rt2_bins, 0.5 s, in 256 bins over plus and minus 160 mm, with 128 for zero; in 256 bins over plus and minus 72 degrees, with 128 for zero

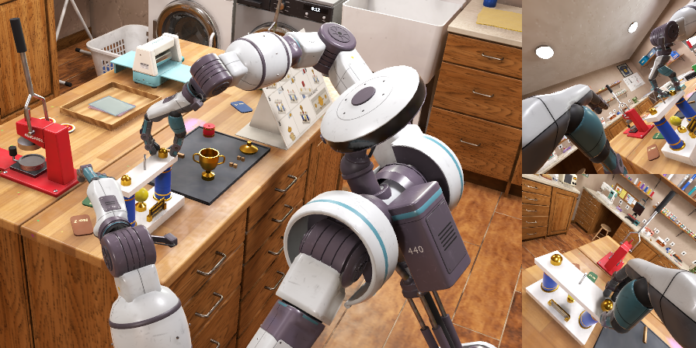R 691 78 182, 1 -2 -100, 94 35 0, 31, tips 21 32 153, 34 83 154, 9 84 154. L 565 430 223, 69 -31 -66, -60 28 -76, 119, tips 21 14 152, 30 -130 154, 6 -130 154. Base. Camera -403 1302 1081, 47 -73 -51, -81 -58 8

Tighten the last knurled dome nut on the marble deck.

0 128 127 127 128 128 205 189 128 128 128 128 128 128 128 128 128 128 128 128 128 128 128 0 128 128 128 128 128 128 128 128 128 128 128 128
